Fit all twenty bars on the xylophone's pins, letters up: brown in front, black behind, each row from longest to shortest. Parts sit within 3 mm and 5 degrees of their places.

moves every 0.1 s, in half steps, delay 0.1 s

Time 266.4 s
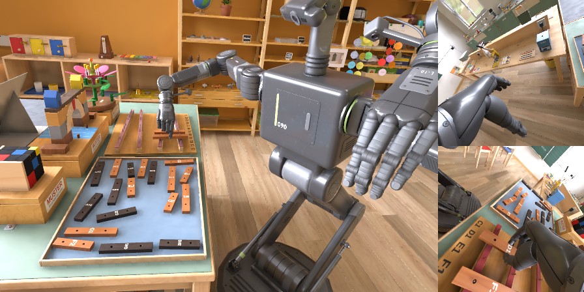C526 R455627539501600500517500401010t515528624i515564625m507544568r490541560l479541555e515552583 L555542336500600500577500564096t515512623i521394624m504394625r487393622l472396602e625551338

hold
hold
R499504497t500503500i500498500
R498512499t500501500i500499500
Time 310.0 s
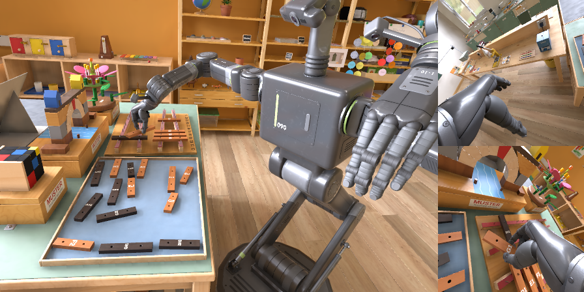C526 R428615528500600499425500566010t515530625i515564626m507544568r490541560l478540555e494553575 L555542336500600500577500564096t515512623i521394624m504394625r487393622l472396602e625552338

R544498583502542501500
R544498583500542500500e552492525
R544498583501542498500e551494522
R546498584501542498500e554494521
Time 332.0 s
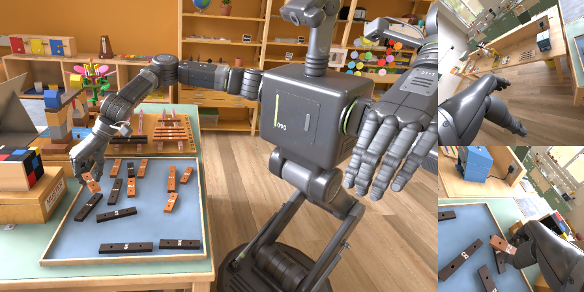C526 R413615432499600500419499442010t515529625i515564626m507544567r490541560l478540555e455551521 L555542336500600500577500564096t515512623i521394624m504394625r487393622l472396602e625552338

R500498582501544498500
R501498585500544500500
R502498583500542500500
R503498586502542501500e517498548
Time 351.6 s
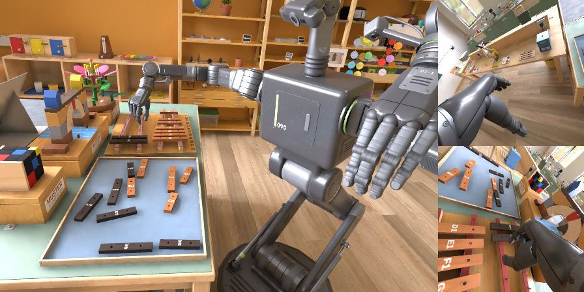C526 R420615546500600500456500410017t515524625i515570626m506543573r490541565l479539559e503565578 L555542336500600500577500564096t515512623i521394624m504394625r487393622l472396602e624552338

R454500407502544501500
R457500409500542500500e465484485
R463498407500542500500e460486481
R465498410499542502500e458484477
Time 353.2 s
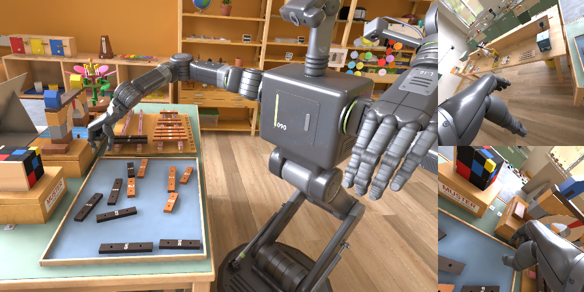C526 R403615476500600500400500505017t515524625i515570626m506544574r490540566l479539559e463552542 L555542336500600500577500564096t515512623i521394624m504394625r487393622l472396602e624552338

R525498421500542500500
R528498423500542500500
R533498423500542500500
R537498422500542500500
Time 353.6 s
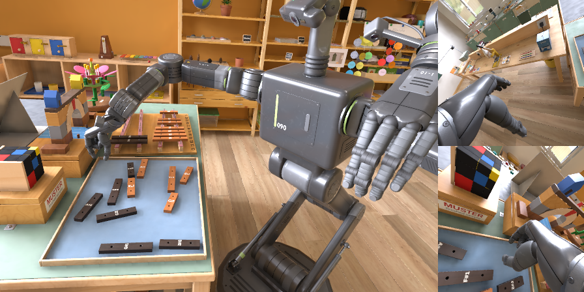C526 R408615460500600500406500534017t515524625i515570626m506544574r490540566l479539559e456552523 L555542336500600500577500564096t515512623i521394624m504394625r487393622l472396602e624552338

R539498423500540500500e484496395
R541498424500540500500e490496395
R545496424500542500500
R546500427500542500500
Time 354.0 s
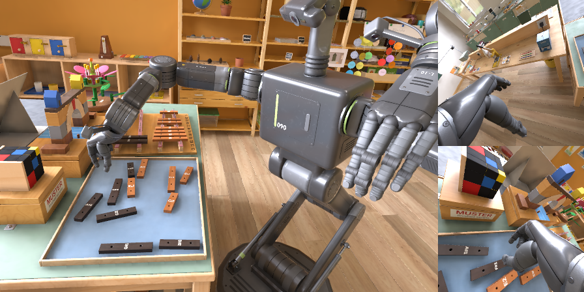C526 R416615444500600500420500559017t515524625i515570626m506544574r490540566l479539559e454552502 L555542336500600500577500564096t515512623i521394624m504394625r487393622l472396602e625552338

R549504426500542500500
R549514426500542500500e518508393
R551530427500542500500e525510392
R548546432500540500500e531522398
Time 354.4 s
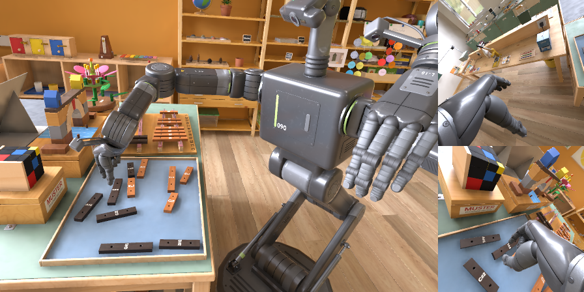C526 R425617429500600500440500580017t515524625i515570626m506544574r490540566l479539559e457554481 L555542336500600500577500564096t515512623i521394624m504394625r487393622l472396602e625551338

R539560447500530500500
R525558467500520500500
R512546488
R505530498498504499500
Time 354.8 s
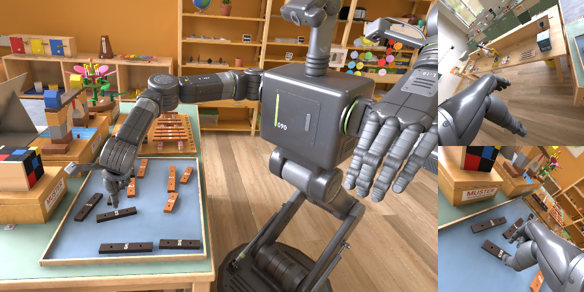C526 R432629419500600501457499590017t515524625i515570626m506544574r490540566l479539559e461561469 L555543335500600500577500564096t515512623i521394624m504394625r487393622l472396602e625551338

R500514500
hold
hold
hold
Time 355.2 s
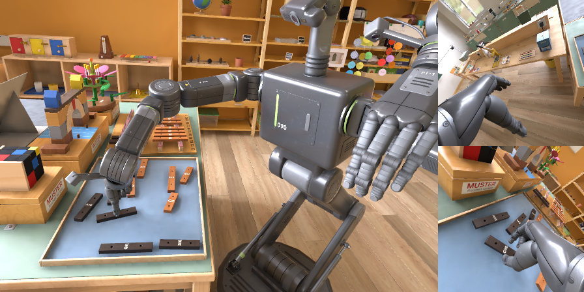C526 R432632419500600500458500591017t515524625i515570626m506544574r490540566l479539559e462563468 L555542336500600500577500564096t515512623i521394624m504394625r487393622l472396602e625551338

R500498504
hold
hold
hold
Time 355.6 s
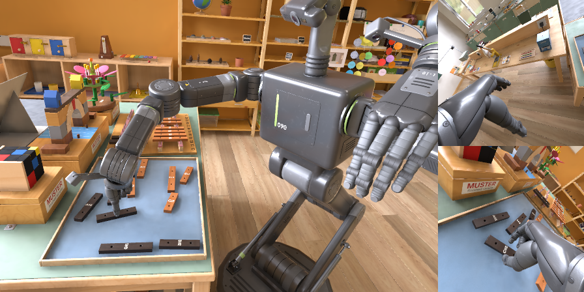C526 R432632419500600500458500591017t515524625i515570626m506544574r490540566l479539559e462563469 L555542336500600500577500564096t515512623i521394624m504394625r487393622l472396602e625551338

hold
R502498505
R501498507
hold
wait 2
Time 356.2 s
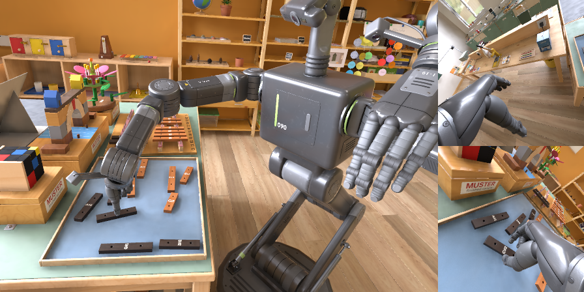C526 R432632419500600500458500591017t515524625i515570626m506544574r490540566l479539559e461563469 L555542336500600500577500564096t515512623i521394624m504394625r487393622l472396602e625551338

R500510504
R500524504
R500530504
R500524504
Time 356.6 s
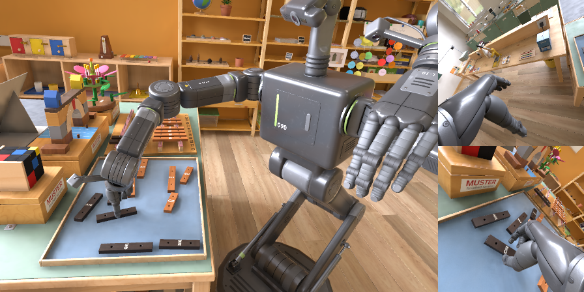C526 R432635420500600500458500591017t515524625i515570626m506544574r490540566l479539559e462565469 L555542336500600500577500564096t515512623i521394624m504394625r487393622l472396602e625551338

hold
R501502503
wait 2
Rt500505500i500493500
hold
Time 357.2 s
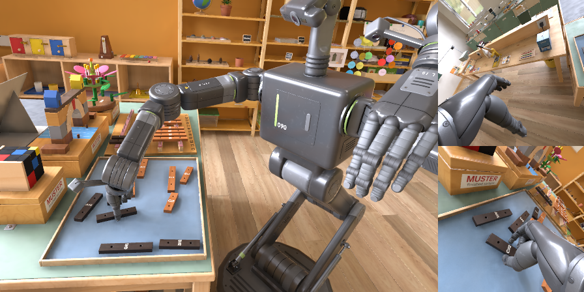C526 R432637420500600500458500591017t515525625i515569626m506544574r490540566l479539559e462566469 L555542336500600500577500564096t515512623i521394624m504394625r487393622l472396602e625551338

Rt500505500i500492500
Rt500501500i500496499
Rt500505499i501493498m500500499r500500499l500500499
Rt500506498m500500497r500500497l500500498
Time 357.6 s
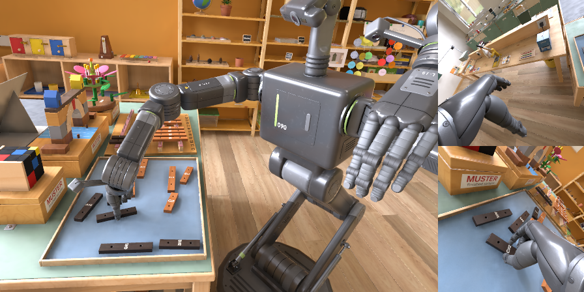C526 R432637420500600500458500591011t515527625i515563626m506544574r490540566l479539559e462566469 L555542336500600500577500564096t515512623i521394624m504394625r487393622l472396602e625551338

R501492503t500508498i501493498l500500497
R501482503t501507498m500500497r500500497
R499460502m500500497r500500497l501501498
R499438502e493464505
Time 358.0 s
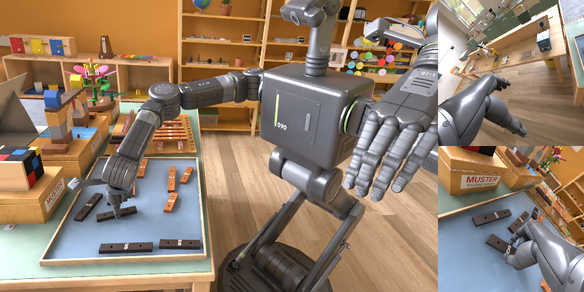C526 R432635420500600500458500591010t515528624i515563626m506544571r490540562l479539557e461564470 L555542336500600500577500564096t515512623i521394624m504394625r487393622l472396602e625551338

R499422502m500500497r500501498l500501498e493454505
R499418502e496444505
R499428502e500444500
R501446503e503454499
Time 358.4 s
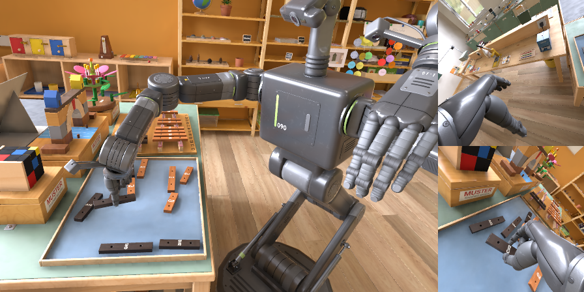C526 R432621420500600500458500591010t515528624i515563626m506544568r490541560l478540555e460554471 L555542336500600500577500564096t515512623i521394624m504394625r487393622l472396602e625552338

R501468503e504472497
hold
hold
hold
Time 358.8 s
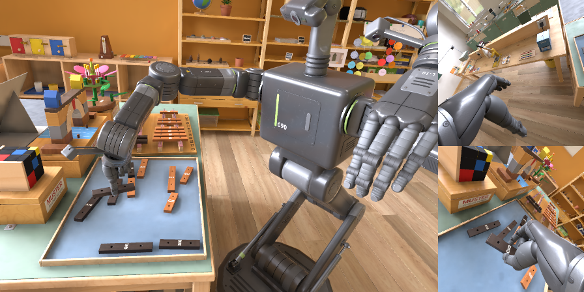C526 R432615420500600500458500591010t515528624i515563626m506544568r490541560l478540554e461550471 L555543336500600500577500564096t515512623i521394624m504394625r487393622l472396602e625551338

hold
B499499500
B495492500
B488479500
B480465500
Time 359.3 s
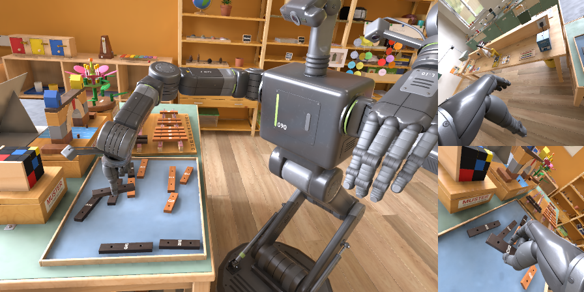C526 R432615421500600501458499591010t515528624i515563626m506544568r490541560l478540554e460550475 L555543337500600501577499564096t515512623i521394624m504394625r487393622l472396602e624551342

B474455500
B473452500
B476457500
B482469500
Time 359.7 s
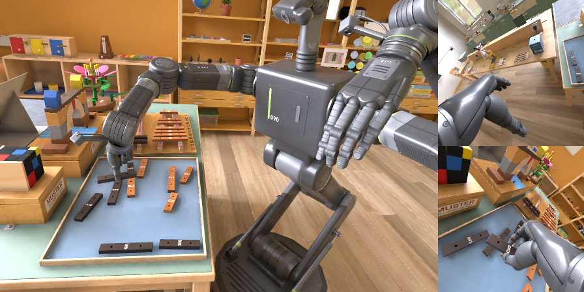C526 R428615444500600500458500591010t515528624i515563626m506544568r490541560l478540554e456550496 L551542360500600500577500564096t515512623i521394624m504394625r487393622l472396602e620551363

B491485501
hold
hold
hold
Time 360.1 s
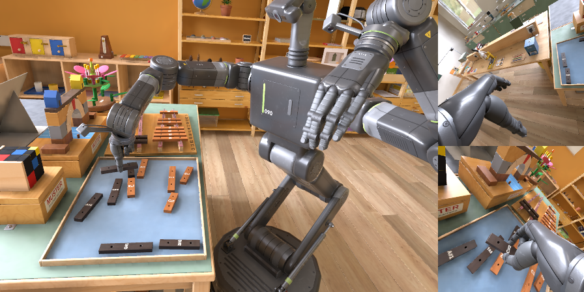C526 R427615449500600500457500590010t515528624i515563626m506544568r490541560l478540554e456550499 L550542365500600500576500564096t515512623i521394624m504394625r487393622l472396602e620552368

hold
hold
hold
hold
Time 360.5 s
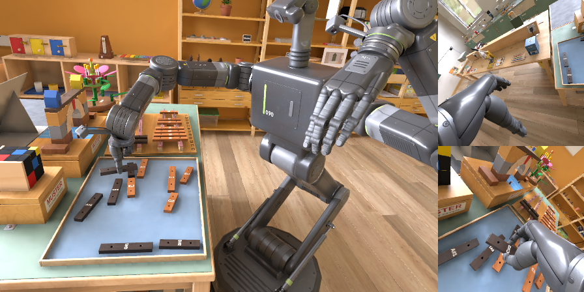C526 R427615449500600500458500591010t515528624i515563626m506544568r490541560l478540554e455550500 L550542365500600500576500564096t515512623i521394624m504394625r487393622l472396602e620551367

hold
hold
hold
R496498513
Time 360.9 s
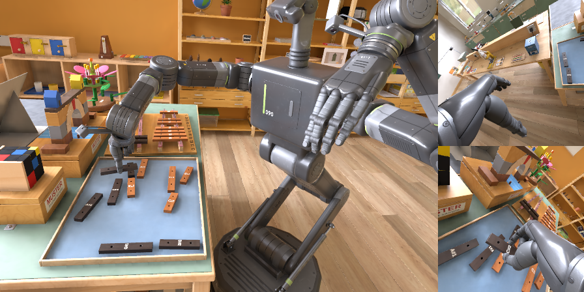C526 R427615449500600500458500591010t515528624i515563626m506544568r490541560l478540554e456550500 L550543365500600500576500564096t515512623i521394624m504394625r487393622l472396602e620551367

R489496528e493486519
R479496552e485478540
R469496574500502500500e480478559
R461500595e477486580
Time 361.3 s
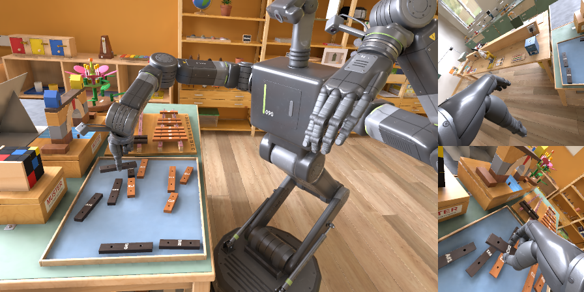C526 R424615455500600500458500591010t515528624i515563626m506544568r490541560l478540554e453547507 L550543365500600500576500564096t515512623i521394624m504394625r487393622l472396602e620551367

R455498607500502500500e478490592
R454498613500502500500e483492596
R456498614500504500500e489494597
R459496613500504500500e493496592
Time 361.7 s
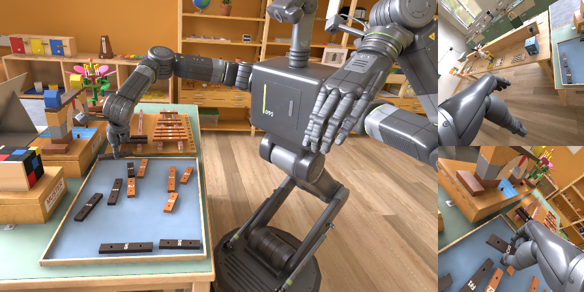C526 R416615476500600500459500591010t515528624i515563626m506544568r490541560l478540554e449545526 L550542365500600500577500564096t515512623i521394624m504394625r487393622l472396602e620551368

R461496614500504500500e499500595
R464500616500504500500e504502593
R467498615500506500500e510500589
R471498617502506501500e515508589
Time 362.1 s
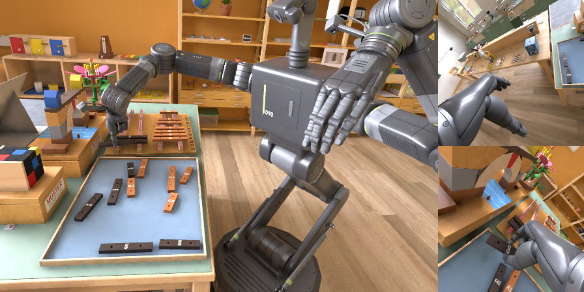C526 R408615499500600500462500592010t515528624i515563626m506544568r490541560l478540554e450545546 L550542365500600500576500564096t515512623i521394624m504394625r487393622l472396602e620551367

R473496616502506501500
R478498620500506500500
R480498619500506500500
R486498617500506500500
